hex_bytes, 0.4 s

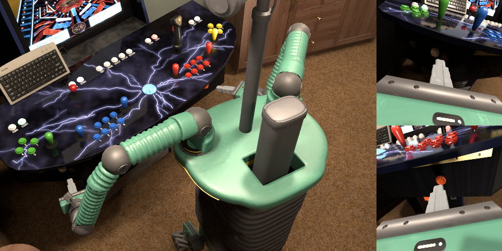R 144 1357 1491, -85 26 46, 47 0 88, 0. L -481 1335 916, -40 26 88, 91 0 42, 0. Base. Camera 2280, -1 74 68, 100 1 0

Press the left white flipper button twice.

7CC7F4A56800800800FFB79C6AEA8C7A87FE80DFFB800800800
